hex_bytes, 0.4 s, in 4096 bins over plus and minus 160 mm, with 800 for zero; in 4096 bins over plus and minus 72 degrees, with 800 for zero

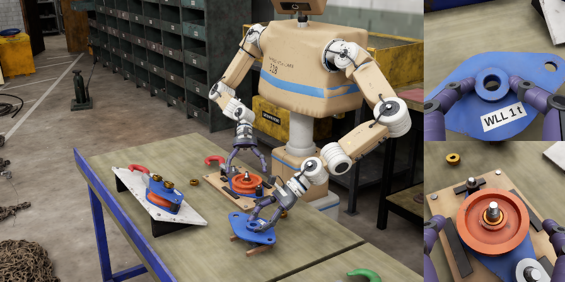R 96 732 1519, -3 62 -79, -100 0 3, 119, tips 0 -68 146, 0 68 147. L 97 742 1170, -77 60 -21, -26 0 97, 37, tips 0 24 145, 0 -29 146. Base. Camera 807, -1 37 93, 100 4 0

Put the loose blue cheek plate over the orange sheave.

7B3B9C6908AA82F7770E1800800800800800800830C2866E7EE80081AD40800800800800800800800800800
